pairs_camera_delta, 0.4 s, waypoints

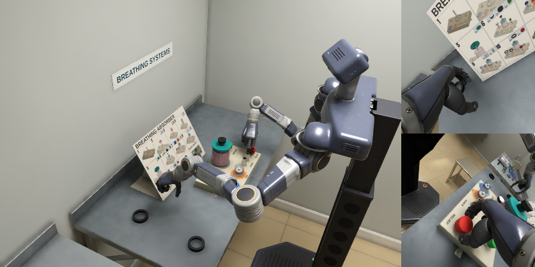R 269 74 1731, -3 82 56, -26 54 -80, 49, tips 14 14 124, 24 79 125, 6 78 125, -10 40 66, -22 39 59. L -132 253 1409, -3 83 56, 89 27 -36, 53, tips 15 -12 124, 23 -80 125, 6 -81 126, -10 -40 66, -21 -39 60. Base. Camera 1928, 3 -83 -56

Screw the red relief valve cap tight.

R: position x=+2 y=+2 z=+1 rotation rx=+1.1 ry=-37.2 rz=-25.6 grip=+1 thumb thumb_x=+0 thumb_y=-1 thumb_z=+0 index index_x=+0 index_y=+0 index_z=+0 middle middle_x=+0 middle_y=+2 middle_z=+0 ring ring_x=+0 ring_y=+0 ring_z=+0 little little_x=+0 little_y=+0 little_z=+0 | L: position x=+0 y=+0 z=+0 grip=-1 thumb thumb_x=+0 thumb_y=+0 thumb_z=+0 index index_x=+0 index_y=+0 index_z=+0 middle middle_x=+0 middle_y=-1 middle_z=+0 ring ring_x=+0 ring_y=+0 ring_z=-1 little little_x=+0 little_y=+0 little_z=+0 | base forward=+0 left=+0 turn_left=+0.0
